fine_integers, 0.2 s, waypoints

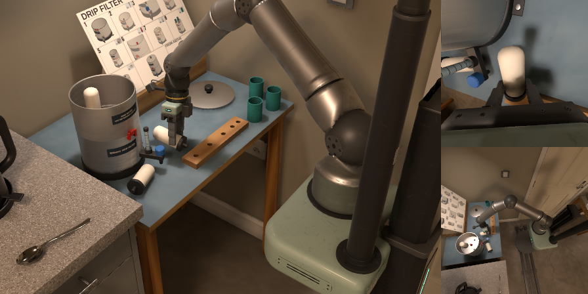R 599 -59 839, -10 23 -97, 26 -93 -25, 41. Base. Camera -284 892 1809, 48 -63 -61, -80 -60 -1
59917,-5919,83950,-28633,-4017,997,4076,0,0,0

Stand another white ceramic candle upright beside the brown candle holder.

58518,-5712,84950,-29311,-344,-4877,3077,-2,22,2
